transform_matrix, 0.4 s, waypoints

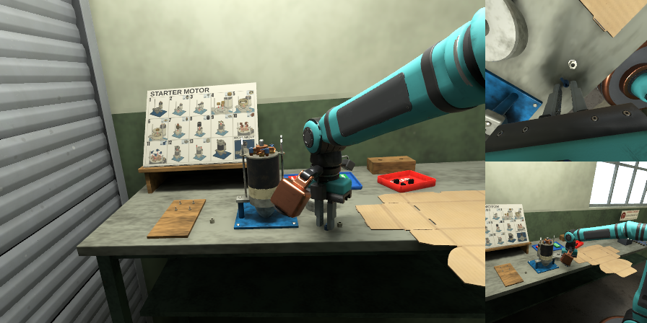R 597 -64 22, 0 0 -100, -91 -41 0, 18. Camera 61 352 385, 90 -35 -28, -38 -92 -8
matrix: 0.415 -0.910 -0.003 0.597 -0.910 -0.415 -0.001 -0.064 0.000 0.004 -1.000 0.022; gripper: 0.018

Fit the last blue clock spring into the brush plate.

matrix: 0.401 -0.916 -0.003 0.596 -0.916 -0.401 0.000 -0.065 -0.002 0.003 -1.000 0.016
